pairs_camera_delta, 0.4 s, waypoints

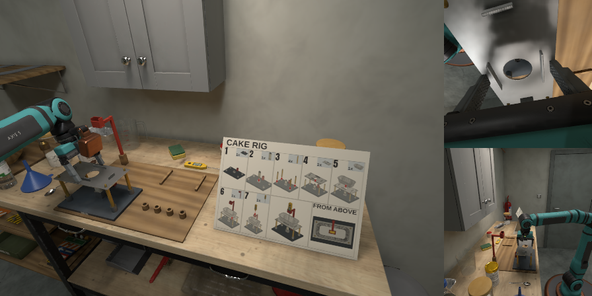R -478 79 850, 31 86 40, 31 -49 82, 99. Base. Camera 611, -5 -87 -49

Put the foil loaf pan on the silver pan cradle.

position x=+49 y=-44 z=-27 rotation rx=-0.1 ry=-0.6 rz=+0.0 grip=+3 | base forward=+0 left=+0 turn_left=+0.0
